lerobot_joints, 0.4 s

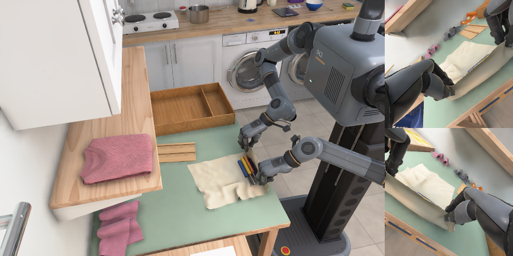R joints 18 54 -85 133 -25 -78 95, 349 -72 877, 14 2 -99, 99 5 14, 0, tips 15 43 124, 24 52 125, 6 53 125, -13 48 121. L joints -28 33 -47 133 -32 -58 53, 344 108 877, 13 -3 -99, -99 7 -14, 0, tips 16 -36 125, 24 -51 125, 6 -49 125, -14 -43 56. Torso joints 737. Base. Camera 681 720 1699, -9 -76 -64, -99 16 -5
{"right_j1.pos": 17.7, "right_j2.pos": 54.0, "right_j3.pos": -84.9, "right_j4.pos": 132.7, "right_j5.pos": -24.6, "right_j6.pos": -78.4, "right_j7.pos": 94.5, "right_grip.pos": 0, "right_thumb_x.pos": 14.8, "right_thumb_y.pos": 42.6, "right_thumb_z.pos": 124.2, "right_index_x.pos": 23.9, "right_index_y.pos": 51.8, "right_index_z.pos": 125.3, "right_middle_x.pos": 5.6, "right_middle_y.pos": 52.7, "right_middle_z.pos": 125.4, "right_ring_x.pos": -12.6, "right_ring_y.pos": 47.8, "right_ring_z.pos": 121.1, "left_j1.pos": -27.5, "left_j2.pos": 32.8, "left_j3.pos": -47.2, "left_j4.pos": 132.7, "left_j5.pos": -32.1, "left_j6.pos": -58.5, "left_j7.pos": 53.4, "left_grip.pos": 0, "left_thumb_x.pos": 16.4, "left_thumb_y.pos": -36.2, "left_thumb_z.pos": 124.6, "left_index_x.pos": 23.8, "left_index_y.pos": -51.0, "left_index_z.pos": 125.1, "left_middle_x.pos": 5.6, "left_middle_y.pos": -48.9, "left_middle_z.pos": 124.8, "left_ring_x.pos": -13.5, "left_ring_y.pos": -42.6, "left_ring_z.pos": 56.0, "t1.pos": 737.4, "forward.pos": 0.0, "left.pos": 0.0, "turn_left.pos": 0.0}

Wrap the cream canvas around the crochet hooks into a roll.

{"right_j1.pos": 22.8, "right_j2.pos": 52.7, "right_j3.pos": -77.5, "right_j4.pos": 133.7, "right_j5.pos": -0.1, "right_j6.pos": -80.4, "right_j7.pos": 87.0, "right_grip.pos": 0, "right_thumb_x.pos": 19.4, "right_thumb_y.pos": 65.5, "right_thumb_z.pos": 114.9, "right_index_x.pos": 22.8, "right_index_y.pos": 37.2, "right_index_z.pos": 119.5, "right_middle_x.pos": 5.6, "right_middle_y.pos": 45.5, "right_middle_z.pos": 121.8, "right_ring_x.pos": -13.1, "right_ring_y.pos": 48.5, "right_ring_z.pos": 121.1, "left_j1.pos": -16.4, "left_j2.pos": 28.8, "left_j3.pos": -44.0, "left_j4.pos": 133.1, "left_j5.pos": -11.0, "left_j6.pos": -77.1, "left_j7.pos": 43.7, "left_grip.pos": 0, "left_thumb_x.pos": 19.6, "left_thumb_y.pos": -60.2, "left_thumb_z.pos": 115.5, "left_index_x.pos": 22.9, "left_index_y.pos": -38.2, "left_index_z.pos": 120.4, "left_middle_x.pos": 5.6, "left_middle_y.pos": -39.5, "left_middle_z.pos": 119.5, "left_ring_x.pos": -13.4, "left_ring_y.pos": -42.3, "left_ring_z.pos": 56.7, "t1.pos": 737.8, "forward.pos": -0.1, "left.pos": 0.0, "turn_left.pos": 0.0}
